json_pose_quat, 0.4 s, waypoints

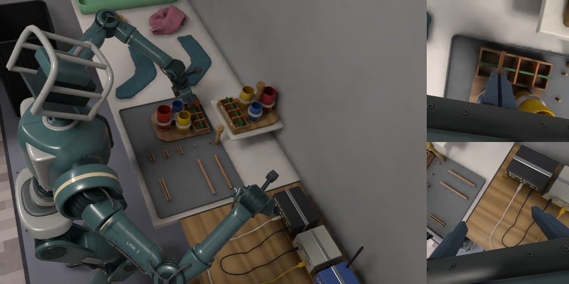R 506 -365 279, 35 36 -86, 70 -71 -1, 110. L 540 254 89, 34 -1 -94, -2 -100 0, 3. Base. Camera 28 -872 1369, 32 54 -78, 92 -38 11
{"right": {"position": [0.506, -0.365, 0.279], "rotation": [0.103, -0.894, -0.363, -0.240], "gripper": 0.110}, "left": {"position": [0.540, 0.254, 0.089], "rotation": [0.003, 0.985, -0.009, 0.173], "gripper": 0.003}, "base": [0.000, 0.000, 0.000]}

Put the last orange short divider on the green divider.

{"left": {"position": [0.539, 0.254, 0.071], "rotation": [-0.001, 0.985, -0.010, 0.172]}}
